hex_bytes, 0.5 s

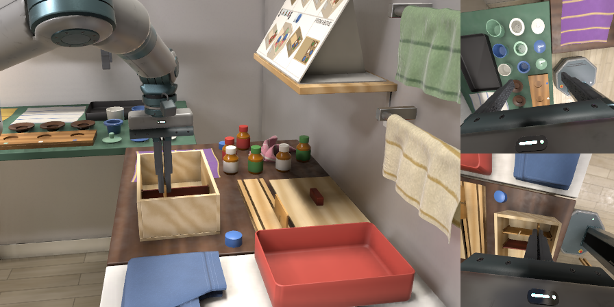R -141 420 918, 1 100 0, -98 0 -19, 3. L -409 260 1554, 0 100 0, 19 0 -98, 128. Base. Camera 532, 0 35 94, 100 0 0

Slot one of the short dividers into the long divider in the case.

8037FE8A3800800800FFF800800800800800800000800800800
